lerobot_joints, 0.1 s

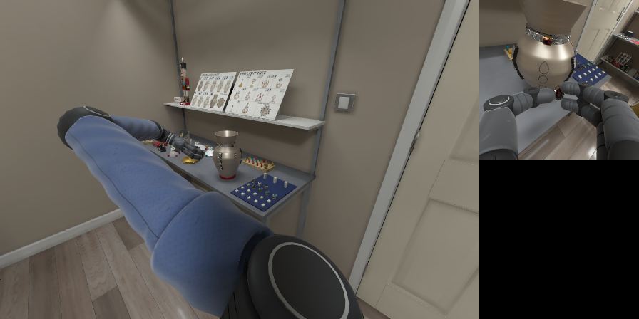R joints 107 15 112 63 10 83 14, 574 -949 907, -83 -27 -48, -38 91 14, 9, tips 0 -18 158, 15 12 160, -15 14 160. Torso joints 432. Base. Head -72 22. Camera 86 -94 1284, 28 -88 -39, -95 -31 0
{"j1.pos": 106.5, "j2.pos": 14.9, "j3.pos": 112.2, "j4.pos": 63.0, "j5.pos": 9.8, "j6.pos": 83.1, "j7.pos": 14.3, "grip.pos": 6, "thumb_x.pos": 0.0, "thumb_y.pos": -18.4, "thumb_z.pos": 158.2, "index_x.pos": 15.2, "index_y.pos": 11.8, "index_z.pos": 160.3, "middle_x.pos": -15.2, "middle_y.pos": 13.9, "middle_z.pos": 160.2, "t1.pos": 431.5, "forward.pos": 0.0, "left.pos": 0.0, "turn_left.pos": 0.0, "pan.pos": -72.2, "tilt.pos": 22.3}

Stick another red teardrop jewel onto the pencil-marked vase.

{"j1.pos": 101.3, "j2.pos": 17.3, "j3.pos": 108.2, "j4.pos": 56.6, "j5.pos": 7.4, "j6.pos": 86.5, "j7.pos": 15.8, "grip.pos": 0, "thumb_x.pos": 0.0, "thumb_y.pos": -15.5, "thumb_z.pos": 156.7, "index_x.pos": 15.2, "index_y.pos": 9.0, "index_z.pos": 159.0, "middle_x.pos": -15.2, "middle_y.pos": 11.0, "middle_z.pos": 158.5, "t1.pos": 431.6, "forward.pos": 0.0, "left.pos": 0.1, "turn_left.pos": 0.0, "pan.pos": -72.1, "tilt.pos": 22.4}
